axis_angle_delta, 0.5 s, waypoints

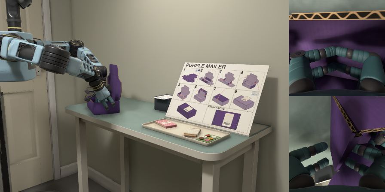R 495 -95 831, 42 32 -85, -23 94 25, 32, tips 19 -24 109, 19 25 109, -19 24 109, -19 -24 108. L 465 20 793, 2 -21 -98, -10 97 -21, 0, tips 19 3 106, 19 -6 107, -19 -5 107, -19 4 106. Base. Camera 345 -1423 1126, 24 95 -17, 97 -25 0

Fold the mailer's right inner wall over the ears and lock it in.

right position: -0.8 -0.2 2.4; rotation: -0.04 0.89 -0.46 10.6; gripper: 3.5; thumb: 0.0 -0.2 0.1; index: 0.0 0.1 0.1; middle: 0.0 0.2 0.1; ring: 0.0 -0.1 0.1
left position: -0.1 -0.1 2.1; rotation: 0.03 0.09 1.00 1.0; gripper: 0.0; thumb: 0.0 -0.1 -0.2; index: 0.0 0.6 -0.6; middle: 0.0 0.5 -0.6; ring: 0.0 -0.4 -0.5
base: 0.0 0.0 0.0
